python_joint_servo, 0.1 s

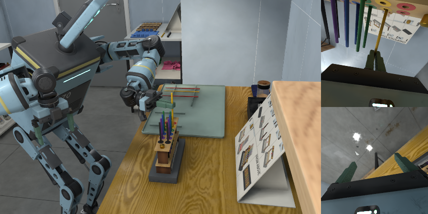R joints 141 74 -87 129 -73 102 -108, 379 -329 233, 0 0 -100, 25 97 0, 110. L joints 135 14 -118 106 4 -89 117, 649 33 243, 100 0 0, 0 100 0, 6. Torso joints 323. Base. Camera 1217 -954 804, -48 76 -45, 86 51 -5
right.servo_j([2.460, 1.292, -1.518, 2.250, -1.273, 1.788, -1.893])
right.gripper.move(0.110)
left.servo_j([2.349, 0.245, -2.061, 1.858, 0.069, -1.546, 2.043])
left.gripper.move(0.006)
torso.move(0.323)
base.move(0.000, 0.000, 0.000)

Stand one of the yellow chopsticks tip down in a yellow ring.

right.servo_j([2.459, 1.292, -1.519, 2.250, -1.274, 1.788, -1.893])
left.servo_j([2.291, 0.236, -2.079, 1.833, 0.018, -1.554, 2.063])
left.gripper.move(0.000)
